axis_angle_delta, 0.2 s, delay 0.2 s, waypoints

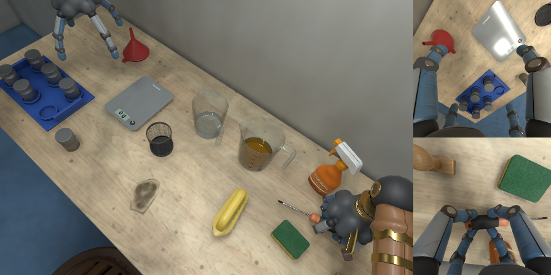R 742 -472 45, 1 0 -100, 57 82 0, 39, tips 0 -28 178, 31 -1 178, -1 30 178, -29 1 179. L 676 439 246, 0 0 -100, 0 -100 0, 195, tips 0 110 179, 110 0 179, 0 -110 179, -110 0 179. Camera 358 -271 823, 41 30 -86, 64 -77 4

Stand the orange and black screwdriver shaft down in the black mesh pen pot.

right position: -0.9 1.5 4.0; rotation: 0.87 0.48 0.10 0.3; gripper: 2.5; thumb: 0.0 2.0 -1.0; index: -3.1 0.1 -1.8; middle: 0.1 -3.2 -1.8; ring: 3.1 -0.2 -1.8
left position: 0.0 0.0 0.0; rotation: -0.11 -0.99 0.01 0.1
